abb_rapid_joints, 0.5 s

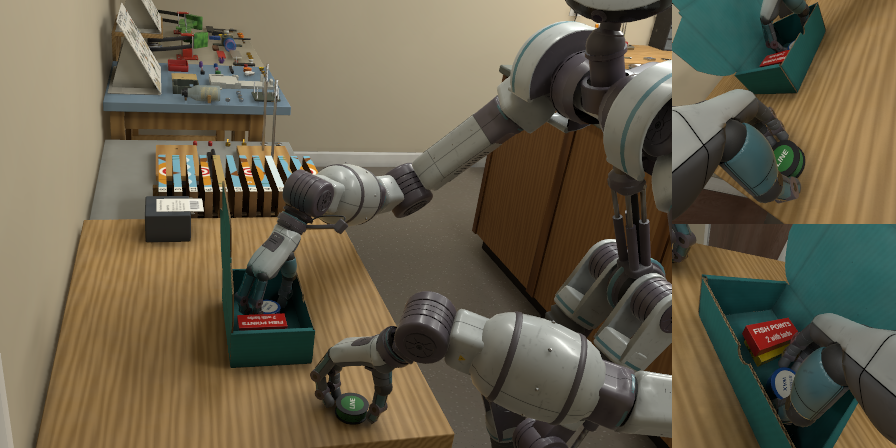R joints 54 25 -40 101 34 -72 10, 725 -32 828, 0 0 -100, 83 55 -1, 51, tips 21 21 153, 30 92 155, 5 93 155. L joints 36 51 -23 110 64 -63 -19, 625 278 823, 0 0 -100, -68 73 0, 59, tips 21 -18 153, 30 -98 155, 6 -97 155. Torso joints 491. Base. Camera 949 1169 1610, -25 -87 -43, -97 24 9
T_ROB_R: MoveAbsJ [53.6,24.6,-40.0,100.7,34.0,-72.5,9.9], vmax, fine, tool0;
T_ROB_R: g_MoveTo 50.9;
T_ROB_R: Set_thumb [21.2,21.0,153.2];
T_ROB_R: Set_index [30.3,91.6,154.6];
T_ROB_R: Set_middle [5.3,93.2,154.8];
T_ROB_L: MoveAbsJ [36.2,51.0,-23.5,109.7,64.3,-62.7,-18.9], vmax, fine, tool0;
T_ROB_L: g_MoveTo 58.7;
T_ROB_L: Set_thumb [21.1,-18.5,153.3];
T_ROB_L: Set_index [30.0,-98.0,155.0];
T_ROB_L: Set_middle [5.6,-97.1,154.7];
Set_torso [490.8];
Set_base [0.0,0.0,0.0];

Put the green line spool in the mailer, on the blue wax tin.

T_ROB_R: MoveAbsJ [57.3,25.3,-39.1,104.3,36.6,-78.2,11.8], vmax, fine, tool0;
T_ROB_R: g_MoveTo 67.8;
T_ROB_R: Set_thumb [21.2,13.2,153.2];
T_ROB_R: Set_index [30.3,101.7,154.8];
T_ROB_R: Set_middle [5.2,101.9,154.8];
T_ROB_L: MoveAbsJ [36.2,50.9,-23.5,109.7,64.2,-62.6,-18.9], vmax, fine, tool0;
T_ROB_L: g_MoveTo 32.9;
T_ROB_L: Set_thumb [22.0,-26.4,152.6];
T_ROB_L: Set_index [30.1,-87.0,154.2];
T_ROB_L: Set_middle [5.6,-88.4,154.7];
